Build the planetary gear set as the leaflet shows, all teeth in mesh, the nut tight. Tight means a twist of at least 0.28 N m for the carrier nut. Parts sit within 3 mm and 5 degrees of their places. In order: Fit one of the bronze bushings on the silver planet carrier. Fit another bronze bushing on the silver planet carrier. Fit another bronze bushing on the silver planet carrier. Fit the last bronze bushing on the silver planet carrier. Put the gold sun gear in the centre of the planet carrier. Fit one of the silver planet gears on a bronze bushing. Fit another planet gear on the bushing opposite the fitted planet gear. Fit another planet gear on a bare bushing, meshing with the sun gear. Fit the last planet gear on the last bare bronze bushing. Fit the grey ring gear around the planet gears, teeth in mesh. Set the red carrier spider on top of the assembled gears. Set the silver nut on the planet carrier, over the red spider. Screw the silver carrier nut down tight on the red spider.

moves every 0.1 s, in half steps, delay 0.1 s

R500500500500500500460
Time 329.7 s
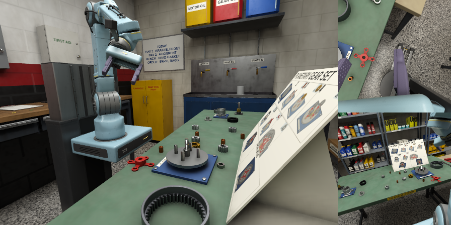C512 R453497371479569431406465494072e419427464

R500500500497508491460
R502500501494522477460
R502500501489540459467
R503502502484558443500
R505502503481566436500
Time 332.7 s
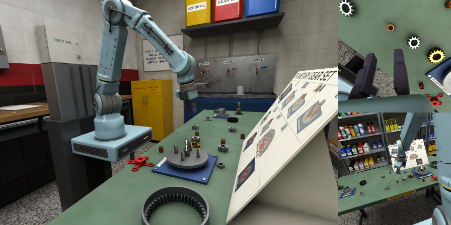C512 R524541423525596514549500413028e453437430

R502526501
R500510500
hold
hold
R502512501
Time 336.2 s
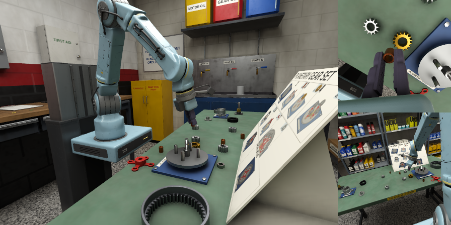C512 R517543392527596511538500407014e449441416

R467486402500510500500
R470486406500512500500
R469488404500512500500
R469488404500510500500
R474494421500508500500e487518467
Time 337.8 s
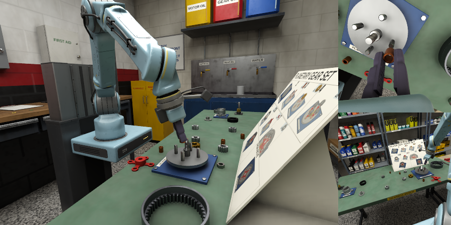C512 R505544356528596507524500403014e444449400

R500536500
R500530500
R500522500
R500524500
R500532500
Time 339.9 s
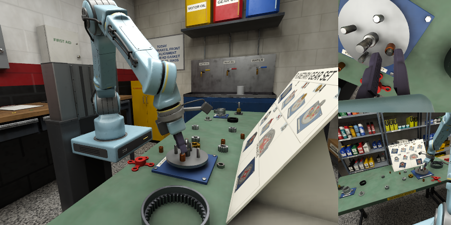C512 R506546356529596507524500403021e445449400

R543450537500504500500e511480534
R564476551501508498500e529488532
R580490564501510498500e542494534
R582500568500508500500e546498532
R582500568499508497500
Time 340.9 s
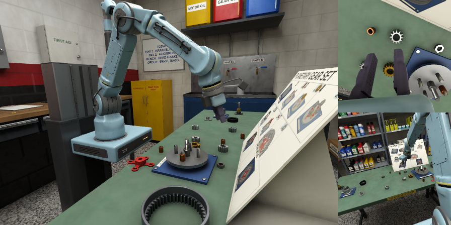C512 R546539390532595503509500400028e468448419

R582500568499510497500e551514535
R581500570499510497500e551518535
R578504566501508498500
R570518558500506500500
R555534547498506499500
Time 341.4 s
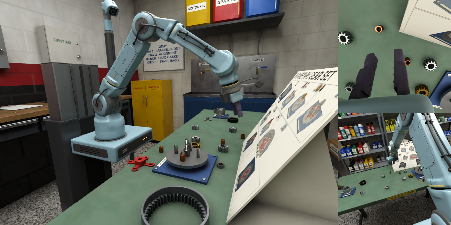C512 R568540408533594500500500400028e483454429

R533552530499504497500
R515560513
R504552501
R502536501500500500500
R498516499
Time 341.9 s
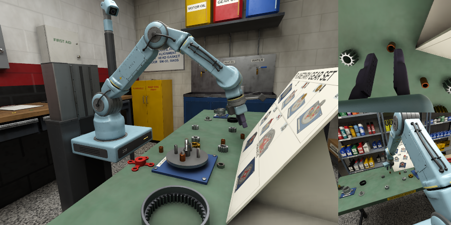C512 R573553413534594499498500400028e490460431

hold
hold
hold
R500508500
R501518498
R503532499
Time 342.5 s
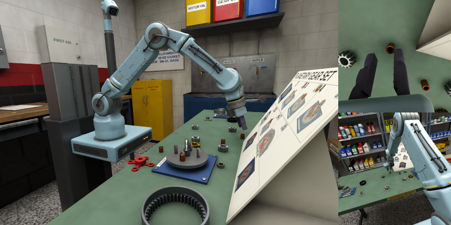C512 R573555412534594499498500400028e491461430

R502538501
R501534503
R501524503
R499512502
hold
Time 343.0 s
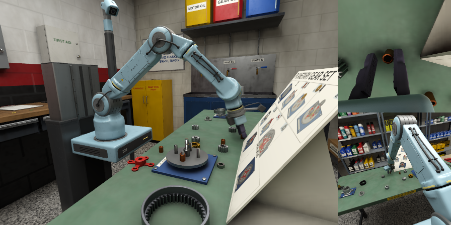C512 R573563413534594499498500400028e494465430

R500500500
R500500500500500500473
R500500500
hold
hold
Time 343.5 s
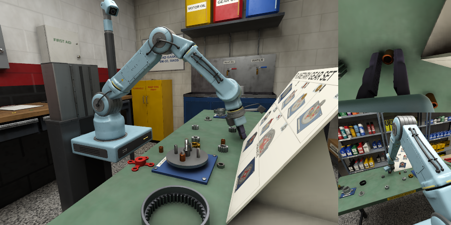C512 R573563413534594499498500400015e494465430

hold
hold
hold
hold
R500488500
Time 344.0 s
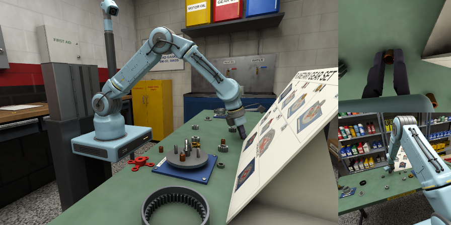C512 R573563413534594499498500400014e494465430

R498474499e488488497
R495452494500502500500e478476497
R486440485500504500500
R465446469500506500500
R445462450500510500500
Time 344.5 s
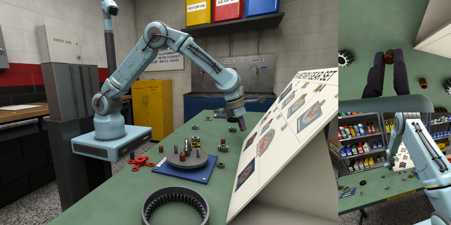C512 R569551409534594498496500400014e487457429

R434480438500512500500
R429490434500514500500
R425494429502516501500
R425494432500514500500
R427494433500514500500e453482470
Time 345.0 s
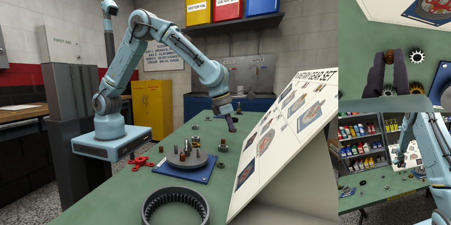C512 R549548391534594494482500402014e474450423

R427494433500514500500e454486471
R427496430500514500500e458488473
R427494433499514502500e458490476
R425492429499514502500
R429496434500514500500
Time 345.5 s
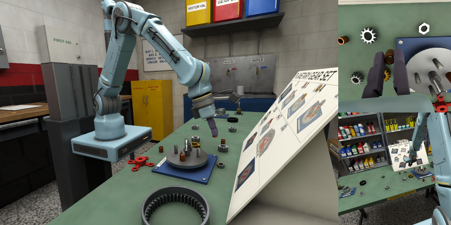C512 R529546372533594489469500405014e462447415

R436496441500512500500
R448496452500510500500
R465502469500506500500
R482510483500504500500
R495508494
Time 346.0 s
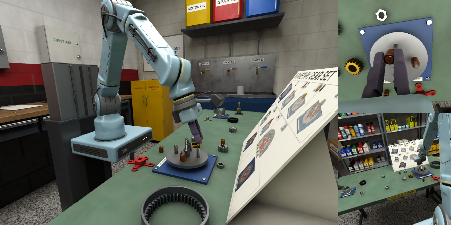C512 R517546360532594487462500408014e456446411

hold
hold
R500506500
R501514498
R501518498
R500518500
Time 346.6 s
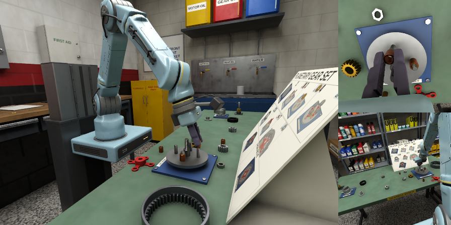C512 R517549360532594487461500408014e457447409

R499524502
R500530500
R500528500
R500520500
R500512500
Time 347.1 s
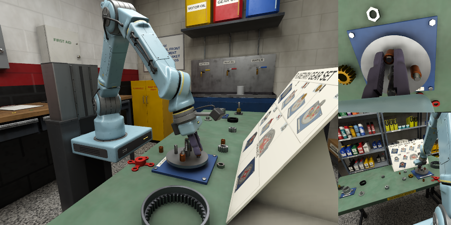C512 R517555360532594487461500408014e459450406

hold
hold
R500502500502500501510
R500502500500500500506
R500502500
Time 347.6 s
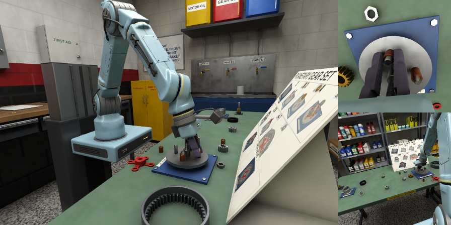C512 R517556360532594487461500408022e459451406

R499500502500500500500
hold
hold
R501488498
R501474498500500500507
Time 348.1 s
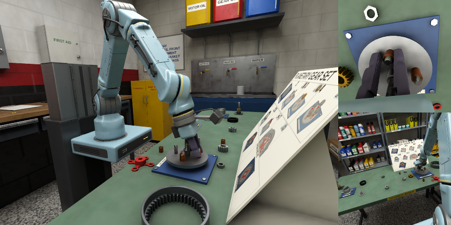C512 R516556360532594487461500408021e458450406

R503458502500498500500
R509452511
R525466531499492502500e500484524
R541486553501486503500
R556498567501484503500
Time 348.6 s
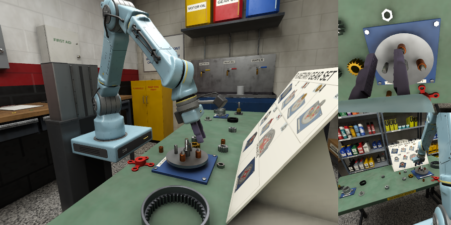C512 R522547367532594489467500405028e458446413

R563500577501482503500
R567500582501480503500
R567500580502480504500
R565500579502480504500e535508524
R563504577501480503500e534510521
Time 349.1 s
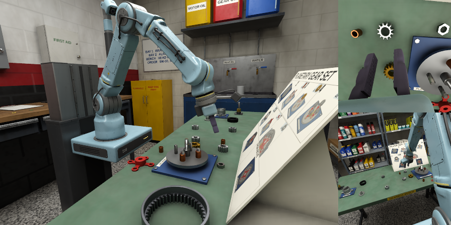C512 R540546388530595495485500401028e468447421

R549518563501484503500
R535532544502490501500
R519534522500494500500
R506528509
R501514503
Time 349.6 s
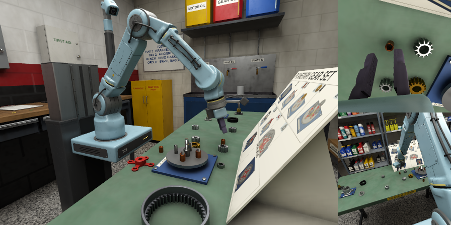C512 R548553399529596498494500400028e476451423

hold
hold
hold
R500508500
R500520500
R500532500
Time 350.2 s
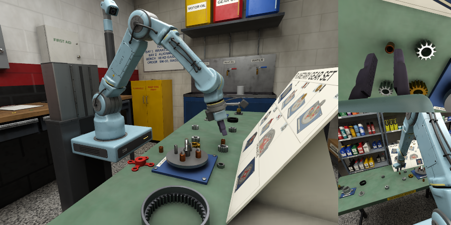C512 R548556399529596498494500400028e477452422

R502540501
R502534501
R502522501
R499510502
hold
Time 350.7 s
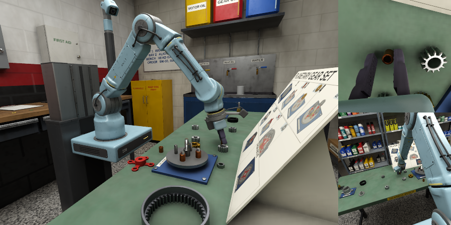C512 R548563399529596498494500400028e481456421

hold
R500500500500500500473
hold
hold
hold
hold
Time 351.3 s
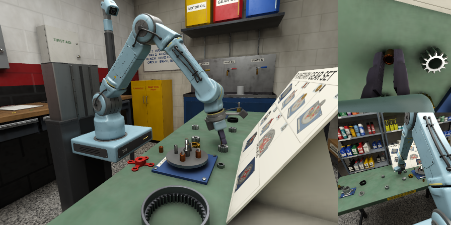C512 R548564399529596498494500400015e481456421

hold
hold
hold
R500488500
R498474499
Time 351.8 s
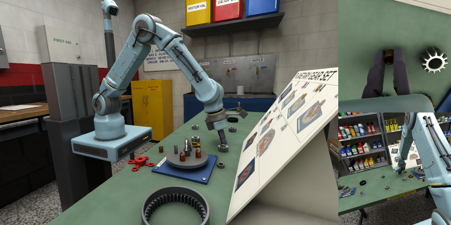C512 R548563399529596498494500400014e480455421

R492452494500502500500
R483436486500506500500
R459442467500512500500e451466500
R437460450500518500500
R424478441500520500500
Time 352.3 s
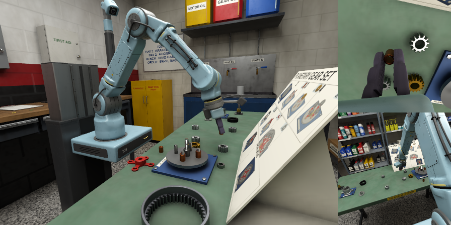C512 R542550394529596496488500401014e470447422

R420484440500520500500
R418488436500522500500
R421490438500522500500
R428492446500520500500
R440494456500516500500
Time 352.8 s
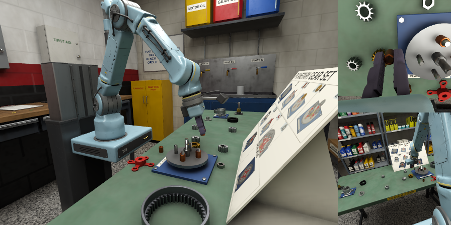C512 R520546377528595490468500405014e457442420

R462502471500510500500
R481508485502506501500
hold
R498502499
hold
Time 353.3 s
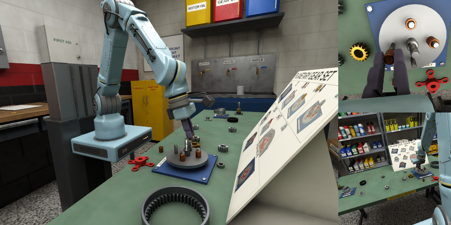C512 R512547372527596489461501408014e455442418

hold
R500508500
R500514500
R501518498
R500520500
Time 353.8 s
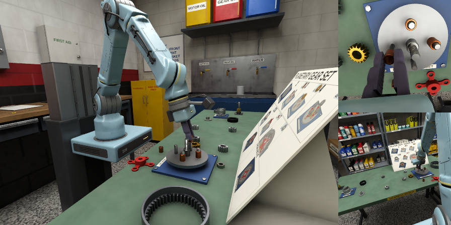C512 R512549372527596489461500408014e456443417

R500526500e504510483
R500530500e505512482
R500526500e507512486
R500522500e508510488
R500512500e505506493
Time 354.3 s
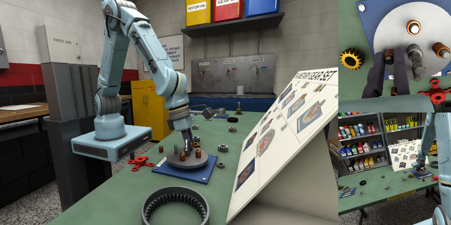C512 R512556372527596489461500408014e458446413

R500504500e501502498
Re501502498
hold
R500504500500500500510
R500504500500500500506
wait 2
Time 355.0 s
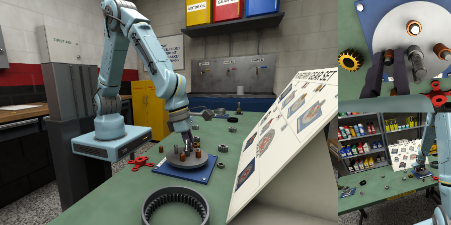C512 R512557372527596489461500408021e458446412

hold
hold
R500486500
R498472499500498500507
R493458503500494500500
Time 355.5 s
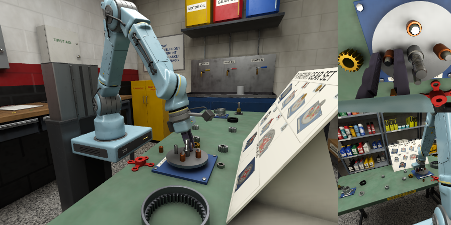C512 R512555372527596489462500408021e457445414

R488454506500488500500
R477466516500478500500
R465486522500468500500
R461498524500464500500
R462500527500462500500
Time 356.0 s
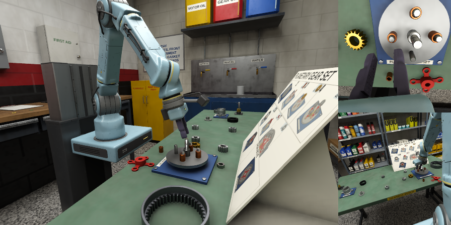C512 R506547375529596494481500402028e447440416

R462500527500462500500
R462500527500464500500e457494492
R462500527500464500500
R461504524500464500500
R464516524500466500500
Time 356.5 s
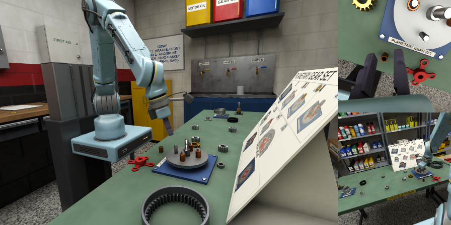C512 R496547383529596504516500401028e436438414

R468528522500470500500
R481532514502482501500
R491530506502492501500
R499518502
hold
